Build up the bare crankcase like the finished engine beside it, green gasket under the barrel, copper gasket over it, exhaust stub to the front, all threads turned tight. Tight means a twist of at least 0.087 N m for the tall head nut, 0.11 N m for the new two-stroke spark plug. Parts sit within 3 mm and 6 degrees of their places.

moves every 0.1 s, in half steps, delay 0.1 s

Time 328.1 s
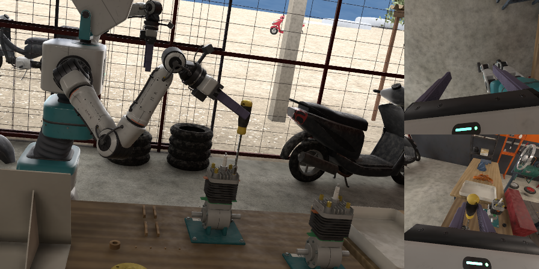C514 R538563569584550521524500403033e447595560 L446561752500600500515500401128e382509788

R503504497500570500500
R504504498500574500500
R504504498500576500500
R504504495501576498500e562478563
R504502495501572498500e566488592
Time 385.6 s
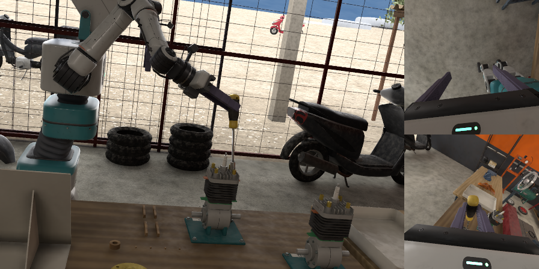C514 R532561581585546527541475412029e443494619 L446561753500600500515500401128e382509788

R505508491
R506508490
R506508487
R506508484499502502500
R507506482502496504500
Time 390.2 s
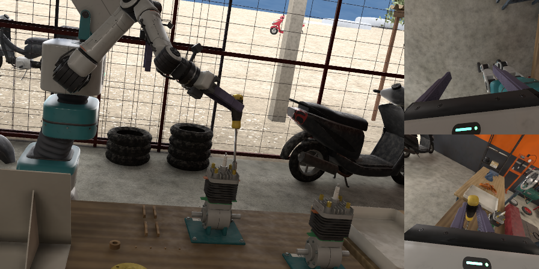C514 R534561578583546532545480413029e446495616 L446561753500600500515500401128e382509788

R513510466512510507500
R513512466513520506500
R514512468515524507500
R513514472514514509500
R510514479509500508500
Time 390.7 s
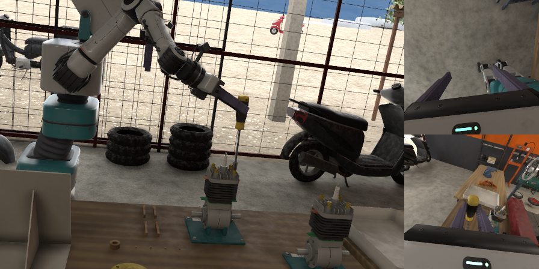C514 R537560571583546531537496407029e448496609 L446561753500600500515500401128e382509788

R506514487505492507500
R502514494502492504500
R500514497499494502500
hold
hold
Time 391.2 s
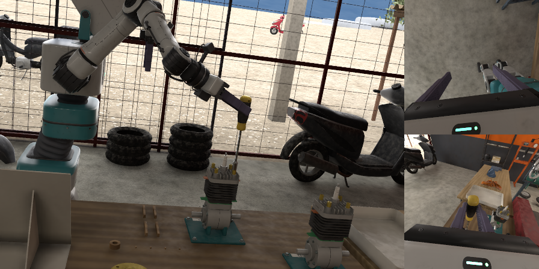C514 R538560570580546538543500410029e450498603 L446561753500600500515500401128e382509788

R501498496
R501486498
R495484509493500499500
R486494522487500494500
R481504539479500488500
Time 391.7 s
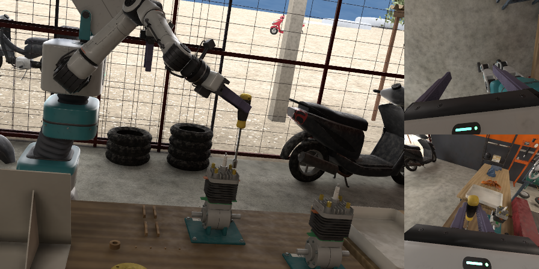C514 R537558571580548536543497410029e449497606 L447561752500600500515500401128e382509788

R477510549473500488500e475486570
R479512540476500491500
R485508527485500493500
R493506512
hold
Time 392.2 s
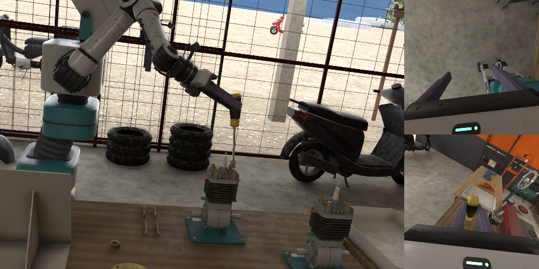C514 R532560580585546527541476412029e444495621 L446561752500600500515500401128e382509788

R500500500499498502500
hold
hold
hold
R500506500500502497500
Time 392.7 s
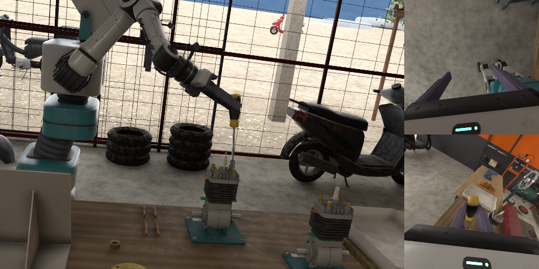C514 R532560580584547527542476412029e444495621 L447561752500600500515500401128e382509788

R500510500
R502510501
R500508500
R501508498
R502508494
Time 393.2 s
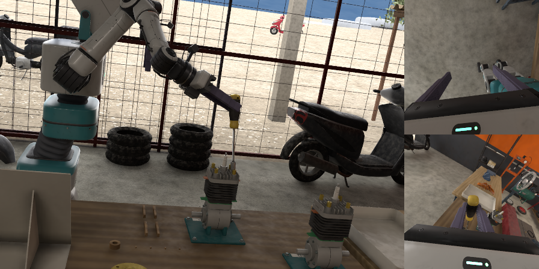C514 R532561581585545526541474412029e445495622 L446561753500600500515500401128e382509788

R504508493
R505508491
R506508490
R505508488
R506508487499500502500
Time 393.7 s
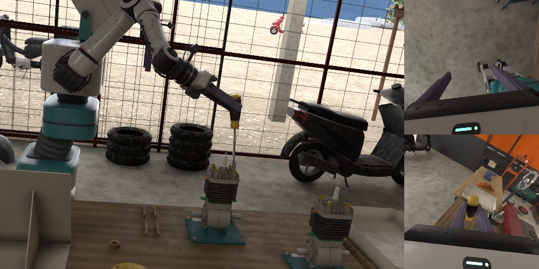C514 R533561580585545528541476412029e445495620 L446561753500600500515500401128e382509788

R509508484500500503500
R508506481503492505500
R508506478505488507500
R510506472508498506500
R514508468513514506500
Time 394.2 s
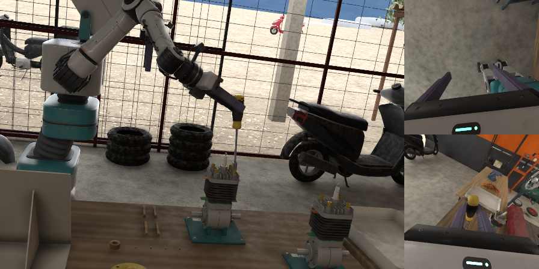C514 R535560576581547536548483414029e448496613 L446561753500600500515500401128e382509788

R514508468513522506500
R513510469515520507500
R512512473512510507500
R510514482509498508500
R505516491503492505500
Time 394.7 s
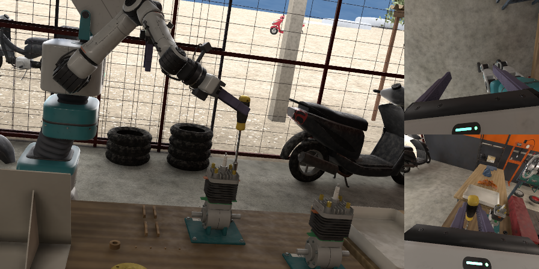C514 R538560569582546533538498407029e449498608 L446561753500600500515500401128e382509788

R500514497500492503500
hold
R501514498500498503500
hold
hold
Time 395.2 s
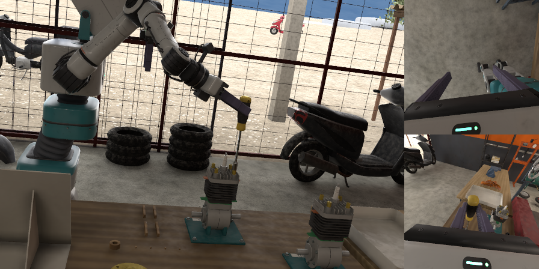C514 R538560569580546538542500409029e451499604 L446561753500600500515500401128e382509788

R501500498
R500488500497500503500
R495486512493500499500
R487492528487500494500
R478504544479500488500
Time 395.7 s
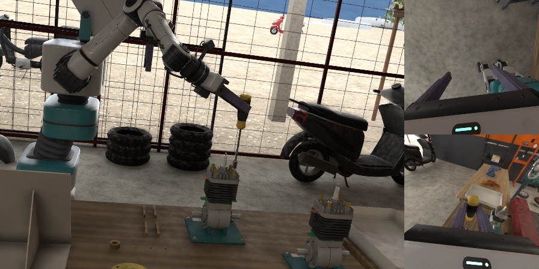C514 R537558570580548536542496409029e450498606 L447561752500600500515500401128e382509788

R476510553473500488500e475486573
R480512546476500491500e477490562
R484510531484498494500
R491506514
hold
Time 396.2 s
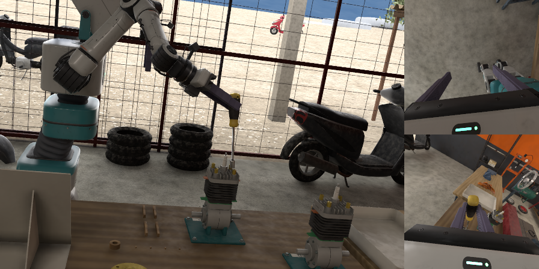C514 R532561581585546526541475412029e445495623 L446561753500600500515500401128e382509788

hold
hold
hold
R502504501
R503506500498500499500
R501504498
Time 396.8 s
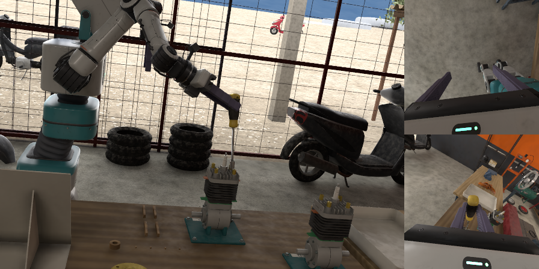C514 R532561581584546527541475412029e445495623 L446561752500600500515500401128e382509788

hold
R498504499
R501504496
R502504494
R504506493
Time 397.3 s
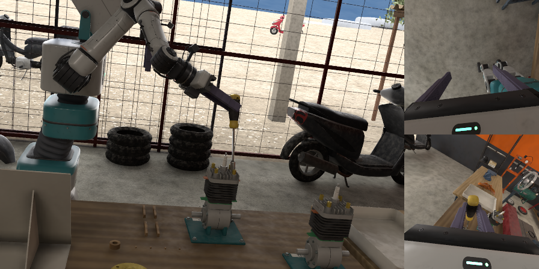C514 R532561581585546527541475413029e445496622 L446561753500600500515500401128e382509788

R505506491
R506506490
R505506488500502503500
R505506488503500503500
R507504485503492505500
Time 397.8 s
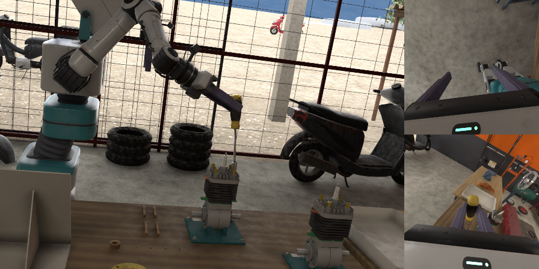C514 R533561579585545527541476412029e446496621 L446561753500600500515500401128e382509788

R508504481506486508500
R512506473512498507500
R513508469516514506500
R515510470515522507500
R515510473515520507500
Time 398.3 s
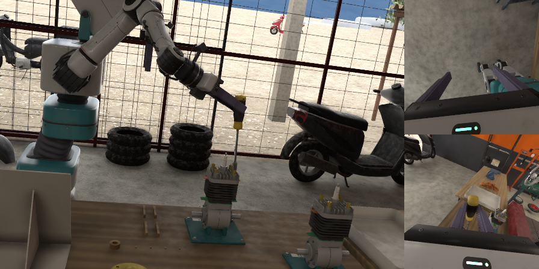C514 R535560573582546533542489410029e449497611 L446561753500600500515500401128e382509788

R511512478514510509500
R509514484512498507500
R505514491506492505500
R501514498502490504500
hold
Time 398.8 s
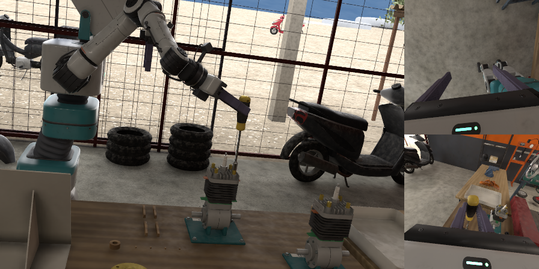C514 R537560569581546536541499409029e451498606 L446561752500600500515500401128e382509788

hold
R503504500
R502496501
R495496512494498500500
R488498524487498494500
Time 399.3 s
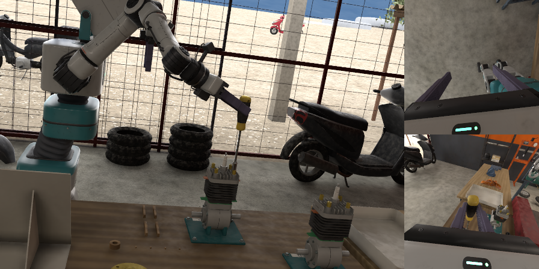C514 R538560570580548537542499409029e451499606 L447561752500600500515500401128e382509788

R482502537479498488500
R477506546475496487500
R481510541479496490500e483492548
R487510528487496494500e487494528
R493506512494498498500
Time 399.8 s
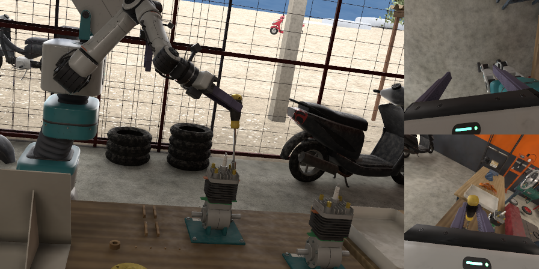C514 R533561580584546530543478413029e447496619 L446561753500600500515500401128e382509788

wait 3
R500498500500500500500
hold
R501504498
R501510498
R500512500
R501512498
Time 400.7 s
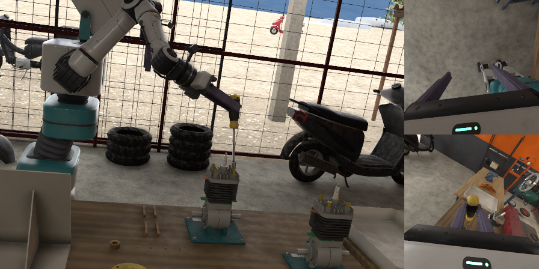C514 R532561581584545530544475413029e446496620 L446561753500600500515500401128e382509788

R503510497
R505508494
R505508491
R506508490
R506508490
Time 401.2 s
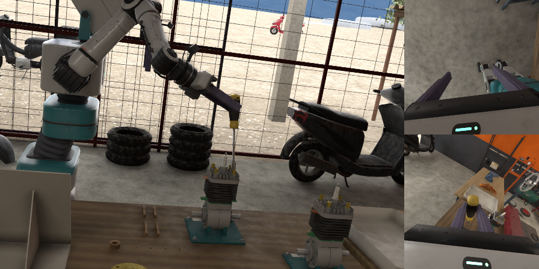C514 R532561580584545530544476413029e447496620 L446561753500600500515500401128e382509788

R507508488497500500500
R507508485497500500500
R509508484499500502500
R509506484503492505500
R510506479505488507500
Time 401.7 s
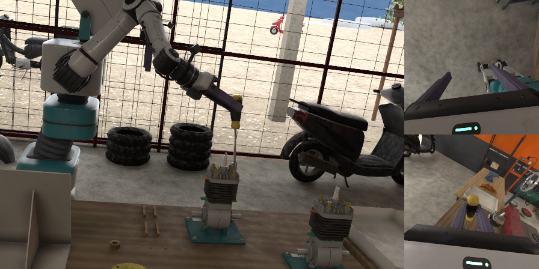C514 R533561578583545532545478413029e448497617 L446561753500600500515500401128e382509788

R512508473510500506500
R516510469513514506500
R516512469515520507500
R516514472515520507500
R512514476512510507500
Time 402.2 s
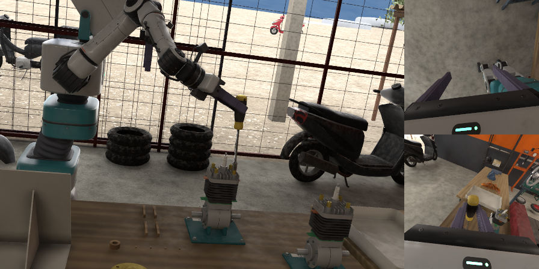C514 R536560572582545536544492410029e450498609 L446561753500600500515500401128e382509788

R510516482509498508500
R506516490505492507500
R503516497502492504500
hold
R501516498500498503500
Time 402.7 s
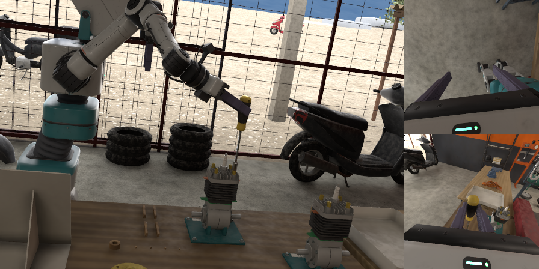C514 R538560569580545540544500410029e452500603 L446561752500600500515500401128e382509788

hold
hold
R501504498
R502496501497500503500
R495496512493500499500
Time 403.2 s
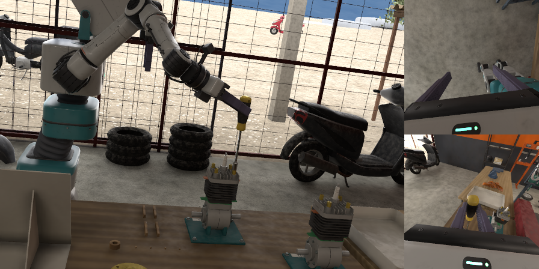C514 R538560569579545541545501411029e452500603 L446561753500600500515500401128e382509788

R488498524487500494500
R479504540479500488500
R474510549473498485500
R478510542478498489500e482490553
R487510528487498494500e487494531
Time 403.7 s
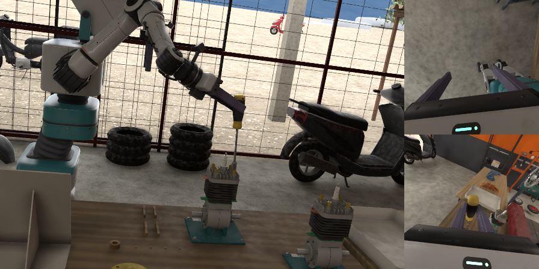C514 R534561577583545533544483412029e449497616 L446561752500600500515500401128e382509788

R494508513494498498500
hold
hold
R500504500502500501500
R498504499503500500500
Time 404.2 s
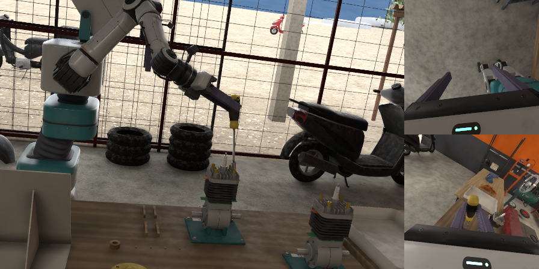C514 R532561581584544531544475414029e447497620 L446561752500600500515500401128e382509788

hold
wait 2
R501504498
R503504497
R505502494
R506504492
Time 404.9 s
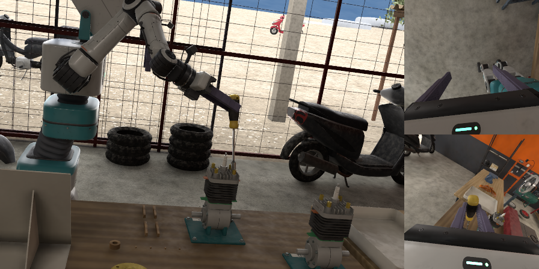C514 R532561580585544531544475414029e447497620 L446561752500600500515500401128e382509788

R505504491
R506504490
R509504486500500500500
R509504486503498503500
R509502484505492504500
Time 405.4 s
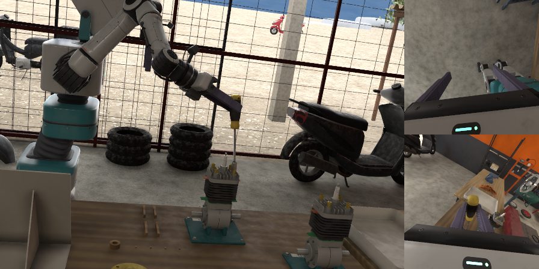C514 R533561579584544532545477414029e448497617 L446561753500600500515500401128e382509788

R511504481506488505500
R513504475510500506500
R515506470515514504500
R516508469516522506500
R517508470515520507500
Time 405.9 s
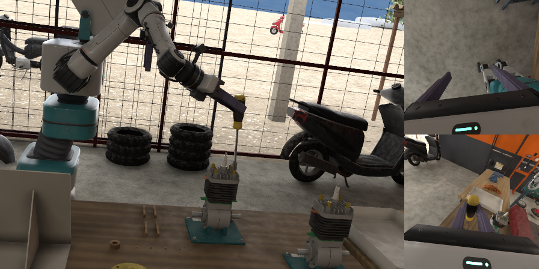C514 R535560574581544538547488413029e451498609 L446561753500600500515500401128e382509788

R514510478512508507500
R510512482510498506500
R506512490506492505500
R503510497503492503500
R501510498500494503500
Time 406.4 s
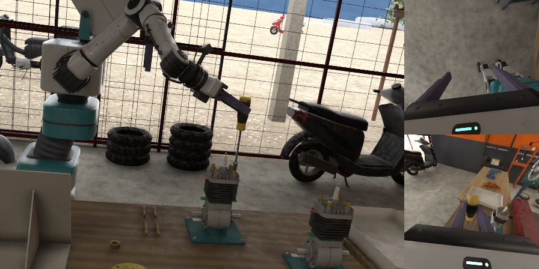C514 R538560569581544539544500410029e452500604 L446561752500600500515500401128e382509788

hold
hold
hold
R501496498
R500486500499502502500
R495484512494500498500
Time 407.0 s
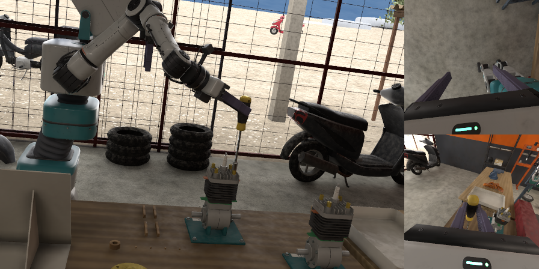C514 R538560569579545542546501411029e453501602 L446561752500600500515500401128e382509788

R487494525488500493500
R481504539479500488500
R477508549473500485500e477484567
R478508542478500489500
R485508527485500493500
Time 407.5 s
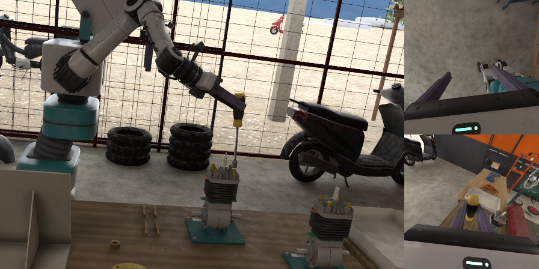C514 R534559577583544534545483412029e449497615 L447561752500600500515500401128e382509788

R494506513
hold
hold
hold
hold
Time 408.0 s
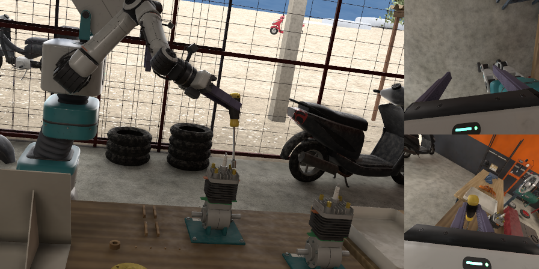C514 R532560580585543531544476414029e447497620 L447561752500600500515500401128e382509788

R498500499498500499500
R497502500500498497500
R499508502
R500510500
R500506500
R500504500
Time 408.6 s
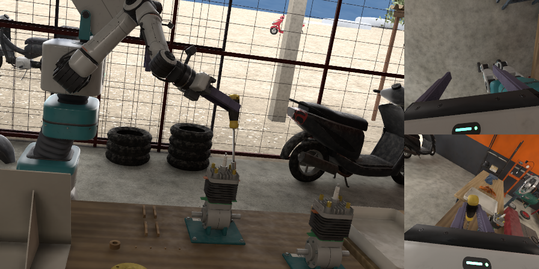C514 R532561580585542532544475414029e448497619 L446561752500600500515500401128e382509788

R501504498
R503504497
R505506494
R505506491
R506504490
R507506488
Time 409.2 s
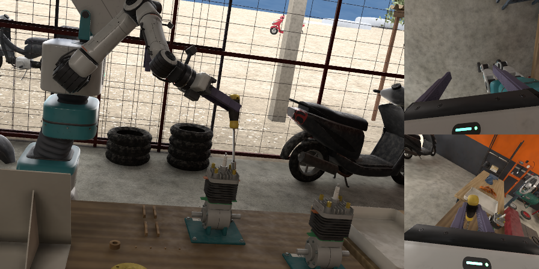C514 R532561580585542533545476414029e448497618 L446561753500600500515500401128e382509788

R506506487
R509506484499500502500
R511504481502494504500
R511504481505488507500
R513504475510498506500
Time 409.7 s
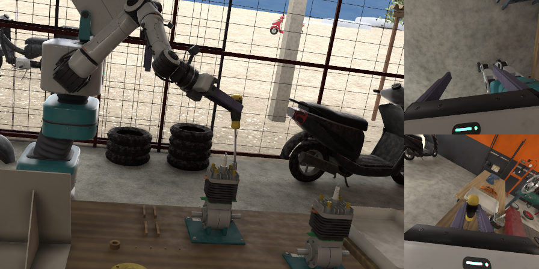C514 R533561578583543536548479415029e450498614 L446561753500600500515500401128e382509788

R515506470513514506500
R515508470513522506500
R516510472515520507500
R513510475512510507500
R510512482510498506500
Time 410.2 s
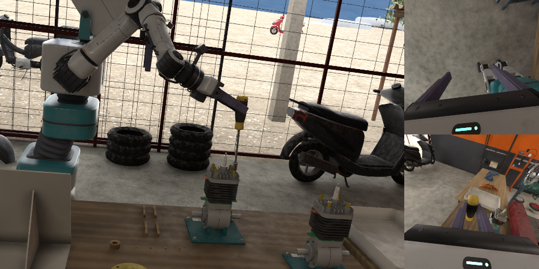C514 R537560571583543535541494409029e452499609 L446561753500600500515500401128e382509788

R505512491506492505500
R501512498500490503500
hold
hold
R501512498500500503500
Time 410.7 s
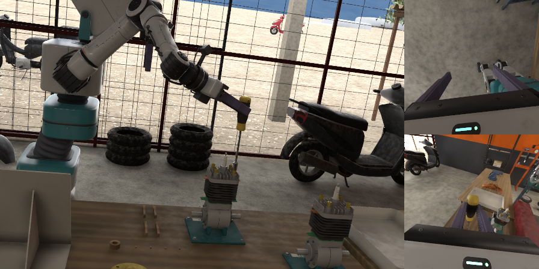C514 R538560569580543541546499411029e453501603 L446561753500600500515500401128e382509788

hold
R501512498500498503500
R502510501500488503500
R502508501500476503500
R500506500500472503500
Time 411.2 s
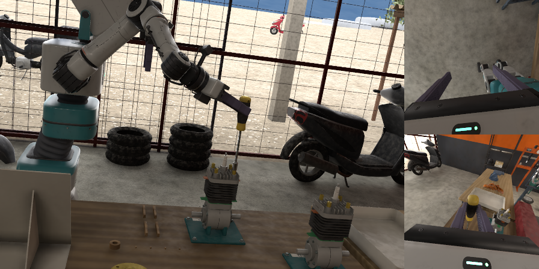C514 R538560569579543544549499413029e454502601 L446561753500600500515500401128e382509788

R499506502500472500500
R497504503500472500500
R499504502500472500500
R500502500502472501500
R499502502500472500500
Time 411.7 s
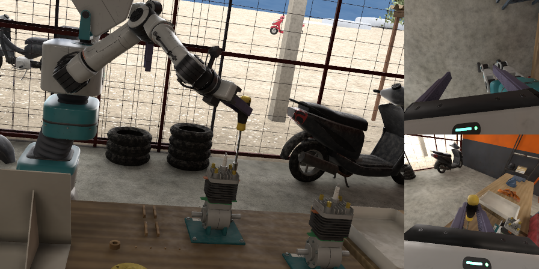C514 R538560570564544564571499430029e457509588 L446561752500600500515500401128e382509788

R499502502500472500500
R498502499500476500500
R498502499500496500500
R500502500500520500500
R502502501499532502500
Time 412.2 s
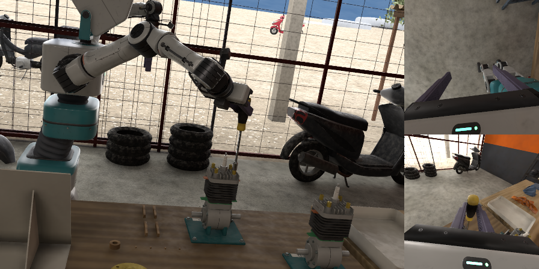C514 R537560569550543575584500445029e460518578 L447561752500600500515500401128e382509788

R502502501499534502500
R501502498500534503500
R501502498500534503500
R501502498500536503500
R500502500500536503500
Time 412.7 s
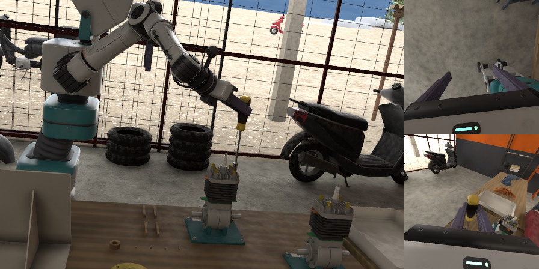C514 R538560569572543555561499421029e456506595 L446561752500600500515500401128e382509788

R500504500500532503500
R501504498500530503500
R501502498500528503500
R500502500500528503500
R500502500500528503500
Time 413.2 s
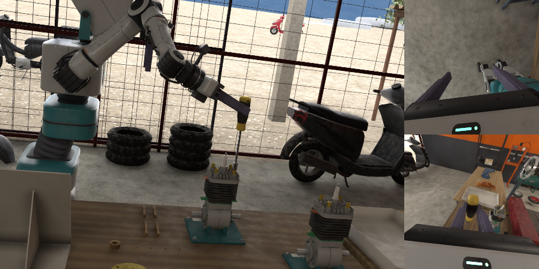C514 R538560569585543529533499406029e453501613 L446561752500600500515500401128e382509788

R500502500502526501500
R500500500502526501500
R500500500502526501500
R500500500502516501500
hold
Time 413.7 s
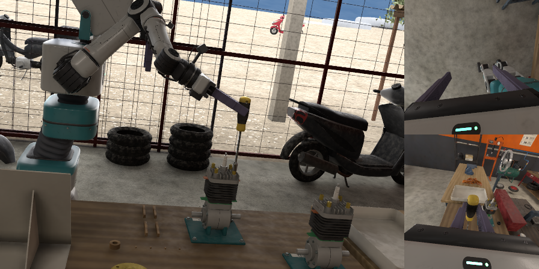C514 R538560569590543507507500400029e450502628 L447561752500600500515500401128e382509788

hold
hold
hold
R500504500
R500508500
R500510500
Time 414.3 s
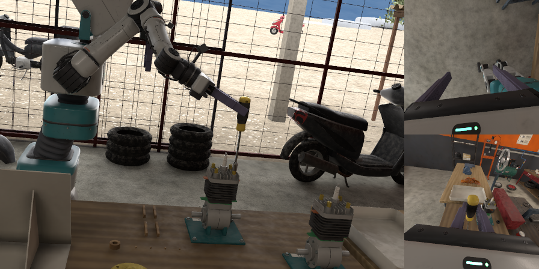C514 R538560569590544505506500400029e450502629 L446561752500600500515500401128e382509788

R500514500
R503514500
R503502500500500500500
R503502500500502503500
hold
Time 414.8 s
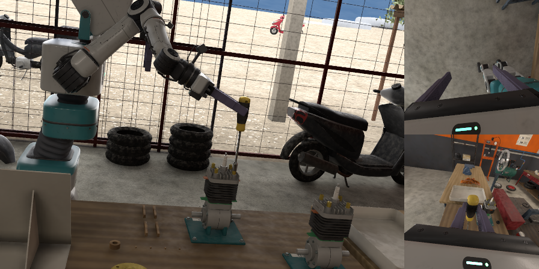C514 R538560569590543506506500400029e450502629 L446561752500600500515500401128e382509788

hold
hold
hold
R500502500500500500500
R500504500500492500500
R500504500500486500500
